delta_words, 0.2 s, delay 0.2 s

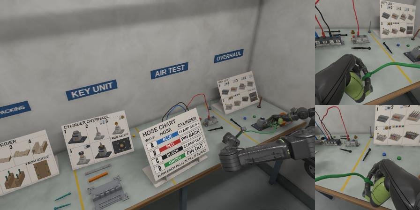R 773 967 1198, -61 74 -31, -45 0 89, 0, tips 17 36 105, 18 58 108, 6 45 62, -10 43 56, -22 42 50. L 481 971 1067, 61 74 29, 43 0 -90, 1, tips 17 -36 105, 19 -58 107, 7 -45 62, -10 -43 56, -22 -42 50. Base. Camera 1055, -2 52 85, 100 5 0

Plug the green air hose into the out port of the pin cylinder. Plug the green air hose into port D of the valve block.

R left 67 up 65 near 3 tipnear 5 cw 2 tipleft 11 close 1t502508496i502491494m500499501r500500500l501500500 L right 30 up 45 away 28 tipaway 6 ccw 6 tipright 11 close 1t502493497i502508495m500501501r500500500l501500500 B500500500
